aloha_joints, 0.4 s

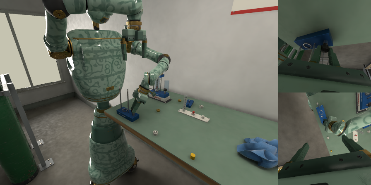R joints 127 8 -100 87 -91 107 -139, 411 15 384, 0 0 -100, 0 100 0, 110. L joints 73 29 -94 99 -109 72 109, 379 20 69, -21 -41 -89, 89 -45 -1, 26. Torso joints 401. Base. Camera 925 -401 467, -70 60 -39, 65 76 -1
[1.275, 0.503, -1.634, 1.729, -1.900, 1.253, 1.901, 0.24, 2.214, 0.142, -1.738, 1.510, -1.597, 1.868, -2.426, 1.00, 0.401, 0.000, 0.000, 0.000]

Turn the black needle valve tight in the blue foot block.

[1.435, 0.228, -1.824, 1.378, -1.710, 1.597, 0.837, 0.18, 2.214, 0.142, -1.738, 1.509, -1.596, 1.868, -2.427, 1.00, 0.401, 0.000, 0.000, 0.000]
